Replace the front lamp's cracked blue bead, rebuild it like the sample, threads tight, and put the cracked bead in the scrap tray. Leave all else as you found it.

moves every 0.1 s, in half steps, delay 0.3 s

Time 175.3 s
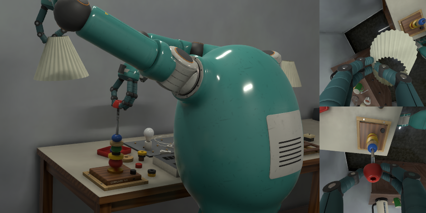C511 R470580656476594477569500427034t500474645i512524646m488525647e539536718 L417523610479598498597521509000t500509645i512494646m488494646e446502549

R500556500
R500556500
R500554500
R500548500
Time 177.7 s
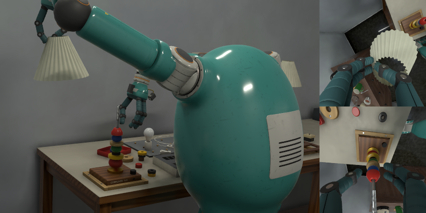C511 R481599664477595479568500427046t500468645i512531646m488531647e548547725 L417523610479598498597521509000t500509645i512494646m488494646e446502549

R556588509517514478500t500501500i500498500m500498500
R550578507515514479500t500504500
R538562506514512481500t500506499i500496500m500496500
R528558506510508487500t500499500i500500501m500500501
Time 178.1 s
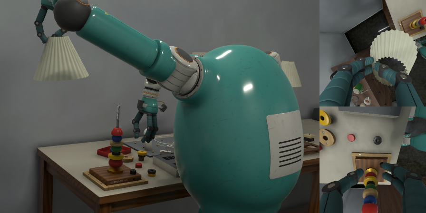C511 R493615668488599491562500421038t500472645i512527646m488527646e552550727 L416523610479598498597521509000t500509645i512494646m488494646e446502549

R522562504505504494500
R516556502i500501500m500501500
R509544502
R502526501
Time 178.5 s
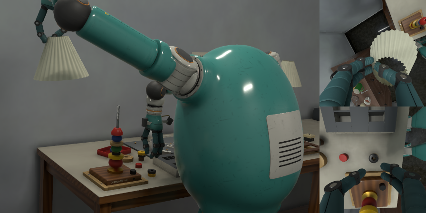C511 R502629670499600500556500417032t500475645i512525647m488525647e550557725 L416523610479598498597521509000t500509645i512494646m488494646e446502549

hold
hold
hold
R500512500
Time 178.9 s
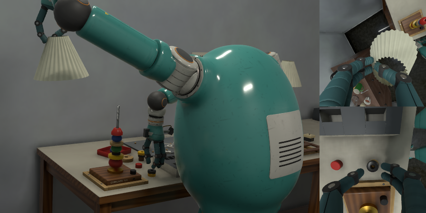C511 R503637670500600500555500417035t500473645i512525646m488525646e552562724 L417523610479598498597521509000t500509645i512494646m488494646e446502549

R499524502
R500528500
R499522502
R502518501
R500514500
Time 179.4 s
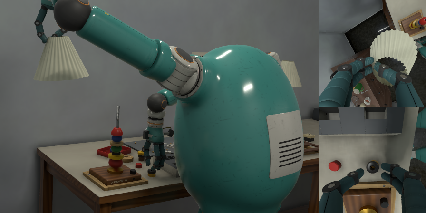C511 R503640670500600500555500417036t500473645i512525646m488526646e552564724 L417523610479598498597521509000t500509645i512494646m488494646e446502549

R500508500
hold
R500500500
Rt500503500i500496500m500496500
